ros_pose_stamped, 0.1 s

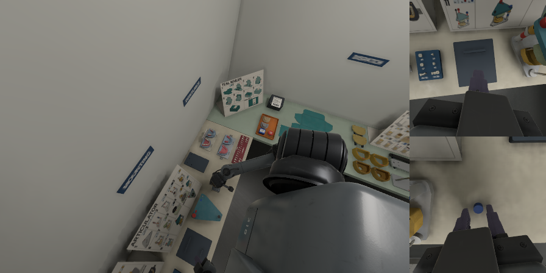R 184 -225 35, 0 0 -100, 18 -98 0, 36. L 126 147 145, 40 -10 -91, -25 -97 0, 0. Base. Camera 188 -58 1019, 21 -43 -88, -90 -43 0
right_pose: {position: {x: 0.1836, y: -0.2250, z: 0.0347}, orientation: {x: -0.996, y: -0.093, z: 0.001, w: 0.001}}
right_gripper: {position: 0.0358}
left_pose: {position: {x: 0.1263, y: 0.1474, z: 0.1453}, orientation: {x: 0.969, y: -0.125, z: 0.212, w: 0.026}}
left_gripper: {position: 0.0000}
base: {forward: 0.0000, left: 0.0000, turn_left: 0.000}

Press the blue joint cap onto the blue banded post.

right_pose: {position: {x: 0.1834, y: -0.2254, z: 0.0231}, orientation: {x: -0.996, y: -0.093, z: 0.000, w: 0.001}}
left_pose: {position: {x: 0.1261, y: 0.1474, z: 0.1451}, orientation: {x: 0.969, y: -0.125, z: 0.212, w: 0.026}}
left_gripper: {position: 0.0004}
base: {forward: -0.0002, left: -0.0002, turn_left: 0.000}
